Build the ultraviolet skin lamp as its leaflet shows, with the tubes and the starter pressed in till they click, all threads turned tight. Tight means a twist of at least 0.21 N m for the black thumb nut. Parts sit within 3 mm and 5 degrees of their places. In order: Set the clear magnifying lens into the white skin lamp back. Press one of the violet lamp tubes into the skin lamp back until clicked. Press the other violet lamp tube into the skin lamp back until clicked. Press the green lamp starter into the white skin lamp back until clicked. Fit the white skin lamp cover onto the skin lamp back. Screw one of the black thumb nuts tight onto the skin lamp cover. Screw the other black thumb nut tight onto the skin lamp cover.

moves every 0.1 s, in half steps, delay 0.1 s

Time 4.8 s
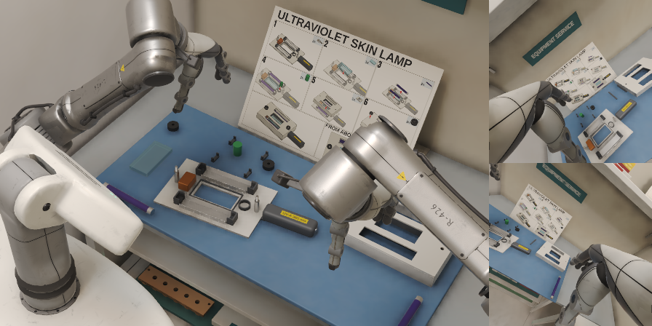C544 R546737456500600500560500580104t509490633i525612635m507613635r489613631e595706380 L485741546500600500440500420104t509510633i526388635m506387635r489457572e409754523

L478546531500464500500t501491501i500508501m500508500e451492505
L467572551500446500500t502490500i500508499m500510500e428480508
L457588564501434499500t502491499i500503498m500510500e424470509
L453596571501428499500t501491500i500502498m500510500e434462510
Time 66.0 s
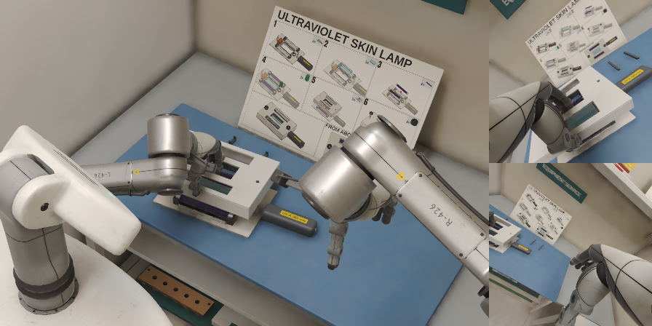C544 R546737456500600500560500580104t509490633i525612635m507613635r489613631e595706380 L485802548499600501456500410048t513481634i525418635m507417635r489453560e389773510

Lt502464490
Lt502464490
Lt502464490
Lt502464489
Lt502464489
L501498499t502464490
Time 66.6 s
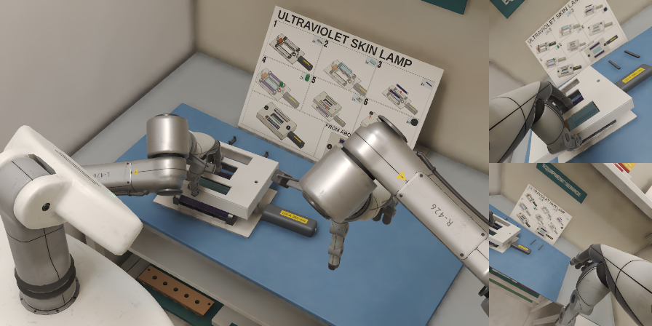C544 R546737456500600500560500580104t509490633i525612635m507613635r489613631e595706380 L485802548499600501456500410048t513481634i525418635m507417635r489453560e389773510

Lt502464490
Lt502464490
Lt502464490
Lt502464490
L499496499501500499500t502464490e515528481
Lt502464490e531556457
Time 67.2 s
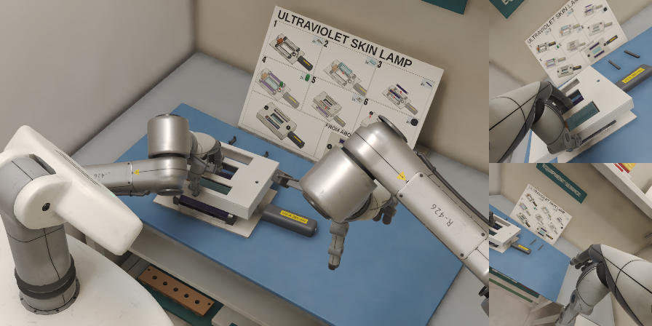C544 R546737456500600500560500580104t509490633i525612635m507613635r489613631e595706380 L485802548499600501456500410048t513481634i525418635m507417635r489453560e389773510

Lt502464490e543568444
Lt502464490e549562442
Lt502464490e555558439
Lt502464490e555550442
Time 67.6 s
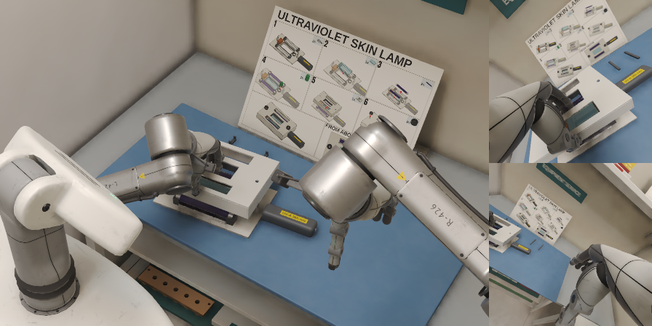C544 R546737456500600500560500580104t509490633i525612635m507613635r489613631e595706380 L485802548500600501456500410048t513481634i525418635m507417635r489453560e396785500

Lt501464490
Lt501464490
Lt501464490
Lt501464490
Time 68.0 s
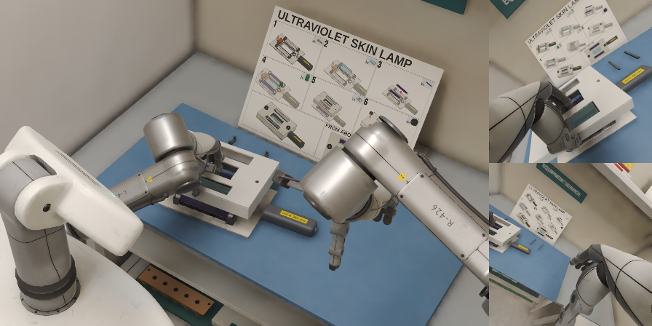C544 R546737456500600500560500580104t509490633i525612635m507613635r489613631e595706380 L486802548499600501456500410048t513481634i525418635m507417635r489453560e403792493

Lt501464490
L497504497503498500500t501464490
L497524494504498499500t501464490
L497540494504498499500t501464490
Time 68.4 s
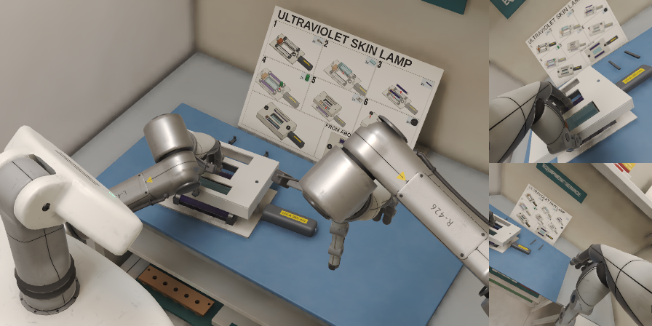C544 R546737456500600500560500580104t509490633i525612635m507613635r489613631e595706380 L485803548499600502457501410048t513481634i525418635m507417635r489453560e402792492

L499540496t501464490
L500532497501498499500t501464490
L500524497t501464490
L499516499t501464490
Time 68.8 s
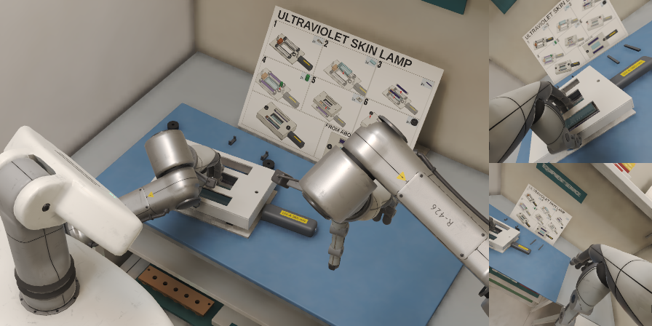C544 R546737456500600500560500580104t509490633i525612635m507613635r489613631e595706380 L486811547500600503458503409048t513481634i525418635m507417635r489453560e401795488

L499506499t501464490
L499500499t501464490i499518496
Lt501464490
Lt501464490
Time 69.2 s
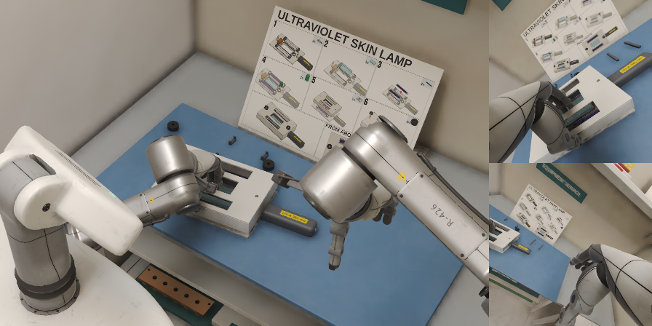C544 R546737456500600500560500580104t509490633i525612635m507613635r489613631e595706380 L486813547500600503458503409048t513481634i526418635m507417635r489453560e400795487

L499498499t501464490
L497506497t501464490
L497510497t501464490
L497510497t501464490
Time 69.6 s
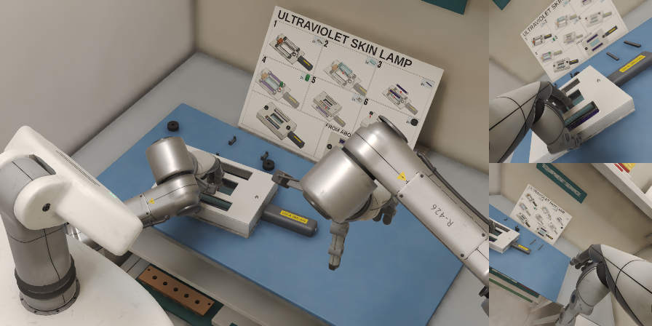C544 R546737456500600500560500580104t509490633i525612635m507613635r489613631e595706380 L485814547500600503458503409048t513481634i526418635m507417635r489453560e400796487

L497506497t500476495i499512498m499512497
Lt500494500i500503500m500503500
Lt500501500i500499500m500499500
L499498499
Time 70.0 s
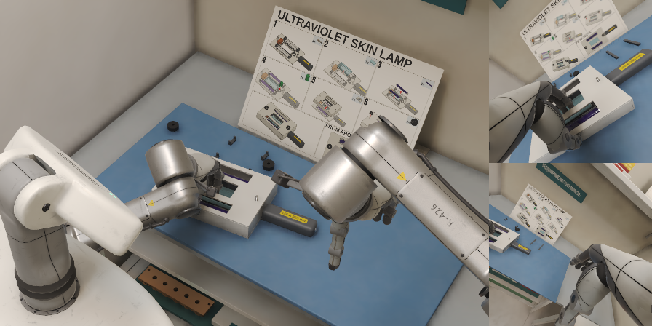C544 R546737456500600500560500580104t509490633i525612635m507613635r489613631e595706380 L485816547500600503458503409050t513482634i526416636m507416636r489453560e400796486

Lt500501500
Li500499500m500500499
Lt500503500i500497500m500497500
Lt499506500i500493500m500493500r500502504
Lt499504500i499495500m500495500r500503507
Lt500501500i499499500m500499500r500503507
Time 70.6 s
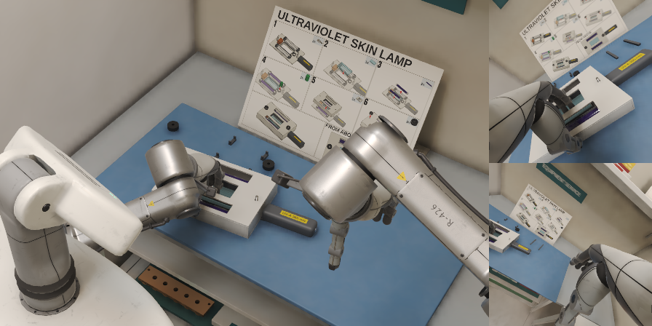C544 R546737456500600500560500580104t509490633i525612635m507613635r489613631e595706380 L485816547500600503458503409056t513485634i526413635m507413636r489453560e400796486

L499492499r500501506
L499470499r500500504
L499448499497500500500t500499500i500501500m500501500r500500503
L499440499
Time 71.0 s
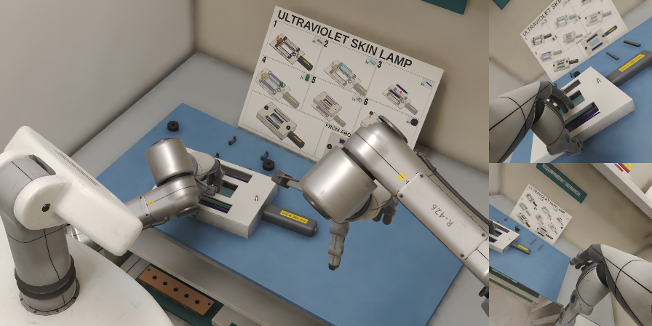C544 R546737456500600500560500580104t509490633i525612635m507613635r489613631e595706380 L485813547500600503458503409061t512488634i525411635m507411636r489456570e400796487

L499448499494500500500
L499470499
hold
hold
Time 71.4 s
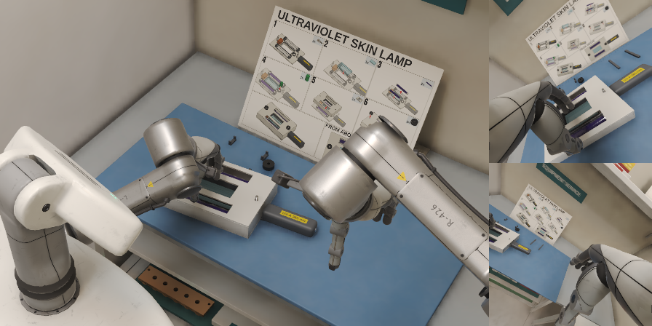C544 R546737456500600500560500580104t509490633i525612635m507613635r489613631e595706380 L486804547500600500458500409060t512487634i525411635m507411636r489457571e403793491

hold
L489490531500502500500t500498500i500502500m500503500
L478486565500504500500t501494500i500506500m500506500
L466488598500506500500t501491500i500509500m500509500
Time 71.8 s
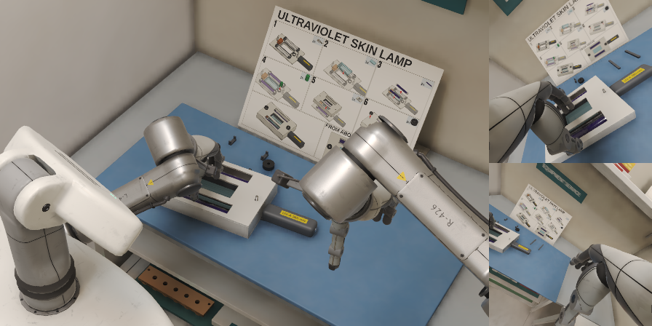C544 R546737456500600500560500580104t509490633i525612635m507613635r489613631e595706380 L485803549500600500458500409059t512487634i525412635m507412636r489457571e403792492

L460494615500508500500t502491500i500505500m500506500
L459496625501508499500t501496500i500505500m500505500
L457496626501508499500t500497500i500504500m500503500
L457496626501508499500t500497499m500503499
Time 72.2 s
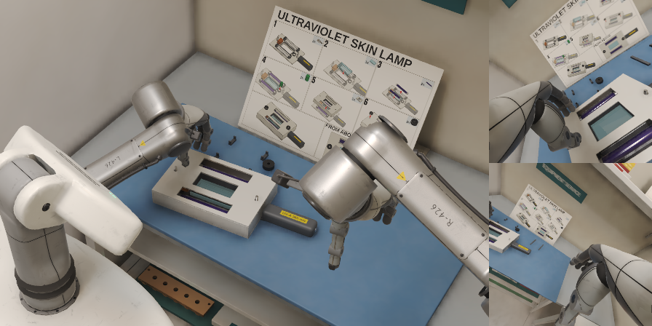C544 R546737456500600500560500580104t509490633i525612635m507613635r489613631e595706380 L478802572499600499453499412041t514478634i525420636m507421636r489457571e400784502

L457496626501508499500t501486497i499507498m500508497r500500498
L459498625503506497500t500501500i500501500m500501500r499500500
L459504619504506499500t499503501i500498500m500498501r500500501
L466516598504506499500
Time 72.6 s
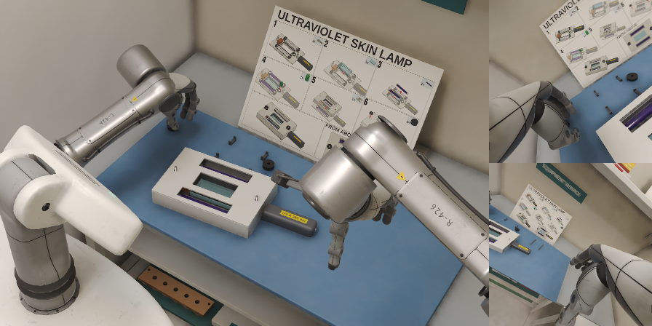C544 R546737456500600500560500580104t509490633i525612635m507613635r489613631e595706380 L469802598499600499448498415027t515470633i525426635m507427634r489457570e400772512

L474526570503506500500
L486520534
L496506510
hold
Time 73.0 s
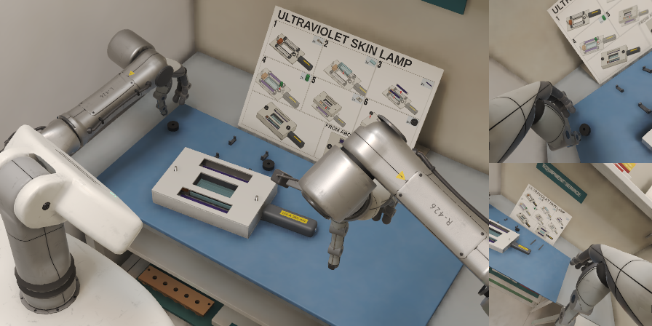C544 R546737456500600500560500580104t509490633i525612635m507613635r489613631e595706380 L464806614500600499444499417036t514475634i525423635m507423635r489457572e405764518

hold
hold
hold
L500500497
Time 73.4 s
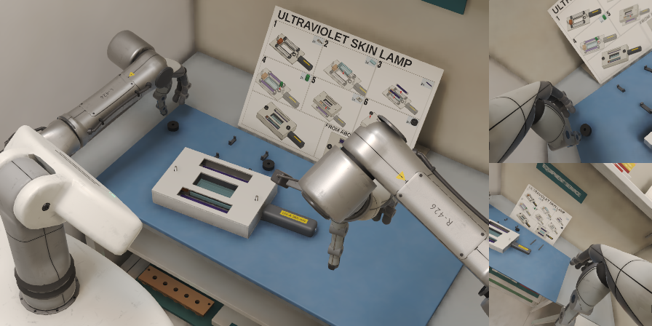C544 R546737456500600500560500580104t509490633i525612635m507613635r489613631e595706380 L464806614500600500445500417036t514475634i525423635m507423635r489457572e405764518

L501500499
hold
hold
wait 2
Le527508493
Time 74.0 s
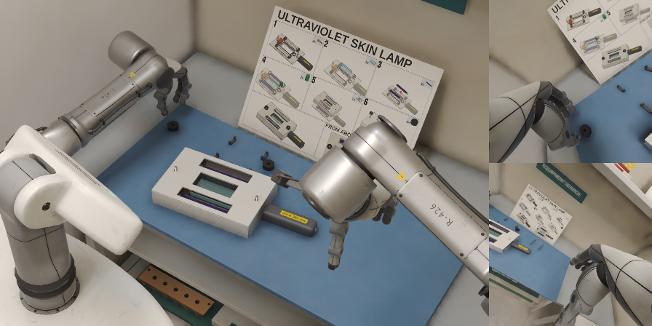C544 R546737456500600500560500580104t509490633i525612635m507613635r489613631e595706380 L464807614500600500445500417036t514475634i525423635m507423635r489457572e406764518

Le541516487
Le548516485
Le544510487
hold
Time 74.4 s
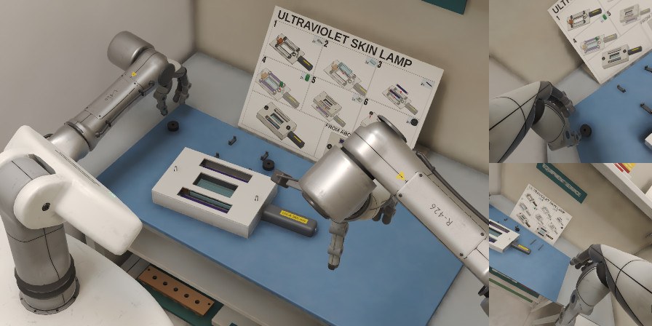C544 R546737456500600500560500580104t509490633i525612635m507613635r489613631e595706380 L464807614500600500445500417036t514475634i525423635m507423635r489457572e411767516

hold
hold
L497520494
L497544492501500499500
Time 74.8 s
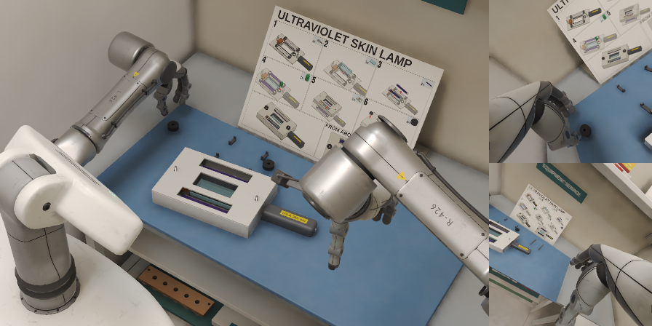C544 R546737456500600500560500580104t509490633i525612635m507613635r489613631e595706380 L464807614500600500445500417036t514475634i525423635m507423635r489457572e414768515

L499554493
L497546497
L499534499
L499526496t500498500m500502500
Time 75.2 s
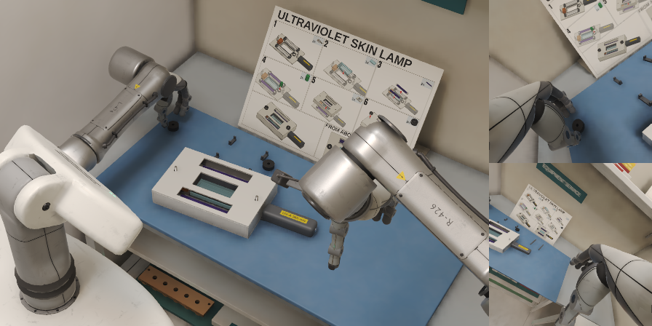C544 R546737456500600500560500580104t509490633i525612635m507613635r489613631e595706380 L464817614500600500445500417036t514475634i525423635m507423635r489457572e414771513

L500514497t501495500i500504500m500505500
L500506497
L500500497t501496500i500504500m500505500
Lt501496500i500504500m500505500
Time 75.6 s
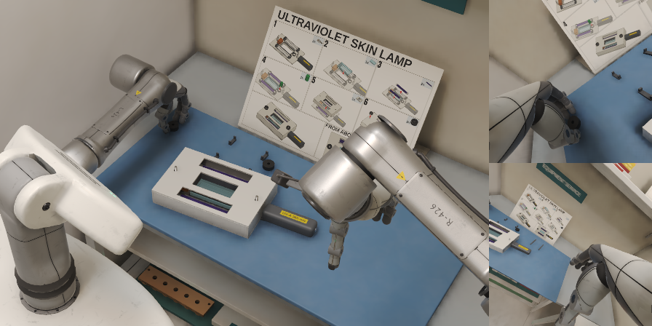C544 R546737456500600500560500580104t509490633i525612635m507613635r489613631e595706380 L464821614500600500445500417029t515471634i525426635m507427635r489457572e415771513

Li500504500m500505500
Lt500499500i500504500m500501500
Lt500502500i500504500
Li500504500
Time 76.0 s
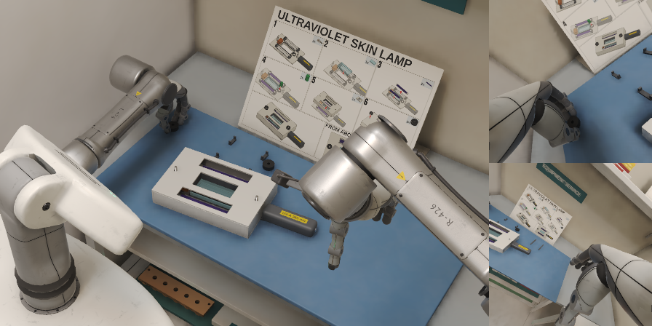C544 R546737456500600500560500580104t509490633i525612635m507613635r489613631e595706380 L464821614500600500445500417023t515469634i525430635m507431636r489457572e415771512

Lt500495499i500500499m500503499r500500499
Lt501487497i500502499m500506498r500500497
L497496497t502483496i499504499m499507498
Lt501485496i499506498m499507497r500500497
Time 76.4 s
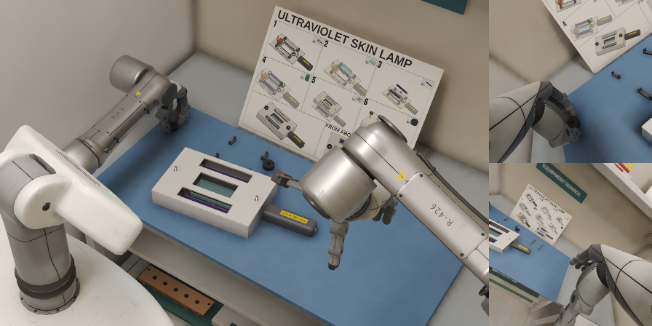C544 R546737456500600500560500580104t509490633i525612635m507613635r489613631e595706380 L464821614500600500445500417021t515469634i525431635m507432635r489457570e415771512

Lt501490497i499506498r500500497
Lt500490497r500500497
Lt500490497m500506498r500500497
Lt500489497r500499497
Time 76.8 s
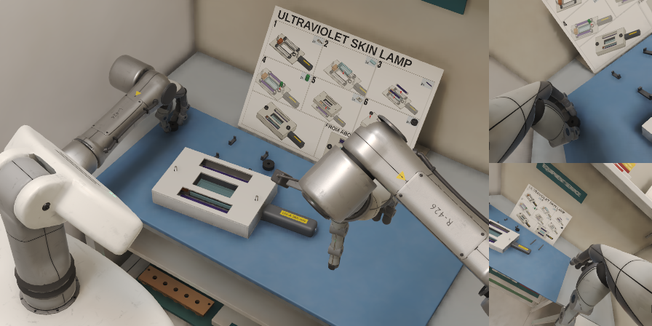C544 R546737456500600500560500580104t509490633i525612635m507613635r489613631e595706380 L464821614500600500445500417020t516468634i525431635m506432635r489456567e415771512

L499480496500498500500t500489497r500499497
L500452492500496500500t500489497r500499497
L501428479504486499500t500489497
L502416458510468496500t500488497r500499498
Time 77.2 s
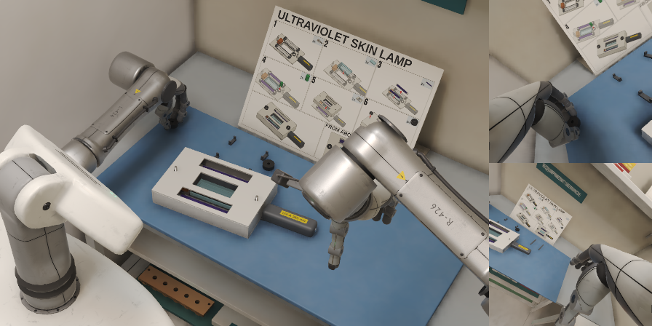C544 R546737456500600500560500580104t509490633i525612635m507613635r489613631e595706380 L464818613500600500445500416020t516468634i525431635m506432635r489456563e414772512

L505428432511456494500t500487496m500507497
L508454407513452496500t501485496i499507498m500508497r499498499
L510480392514450497500t501484496
L512496385514450497500t500485496
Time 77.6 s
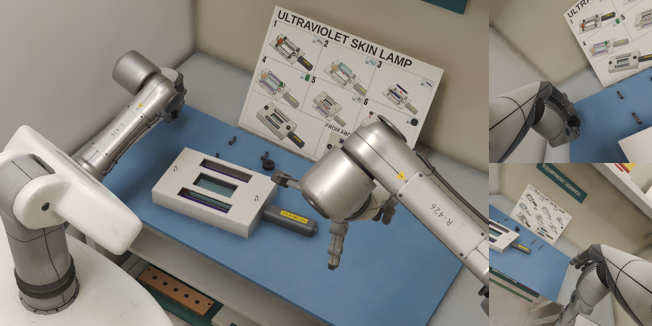C544 R546737456500600500560500580104t509490633i525612635m507613635r489613631e595706380 L465803604503600508467508406020t516468634i525431635m507432635r489454561e412783502

L512500385513450498500t500485496
L512502385513450501500t500485496e533546423
L512506397511454503500t500485495e519530443
L509512416510462504500t500485495e503516469
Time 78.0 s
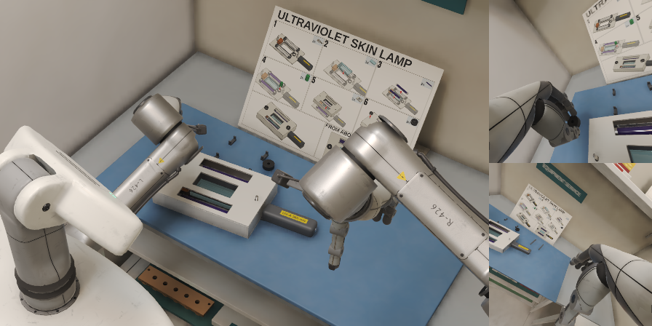C544 R546737456500600500560500580104t509490633i525612635m507613635r489613631e595706380 L467802578500598520506520402019t516467634i525431635m507432635r488453560e417797483

L507514445506474503500t500485495e497506489
L503508475t500485496e499500501
Lt500485496
L499500499499500501500t500485496
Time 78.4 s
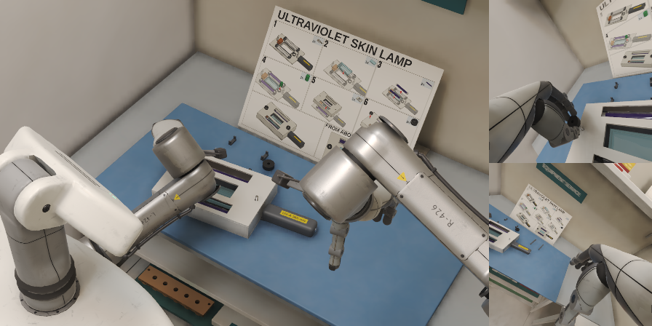C544 R546737456500600500560500580104t509490633i525612635m507613635r489613631e595706380 L469804566494597525525526407019t516467634i525431635m507432635r488453560e416799479

Lt500485496
Lt500485496
Lt500485495
Lt500485495
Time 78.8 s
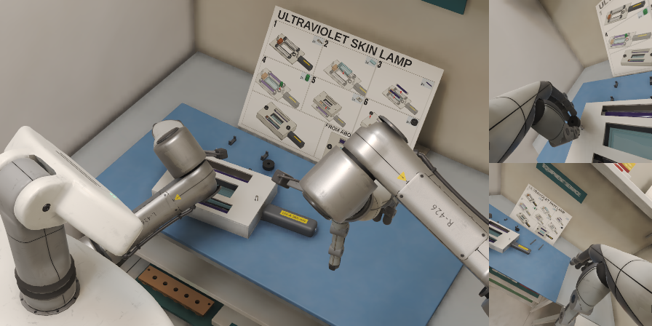C544 R546737456500600500560500580104t509490633i525612635m507613635r489613631e595706380 L469804566493597525524526406019t516467634i525431635m507432635r488453560e417799479

L497500500t500485495
Lt500485496
L497500500t500485496
Lt500485496
Lt500485496
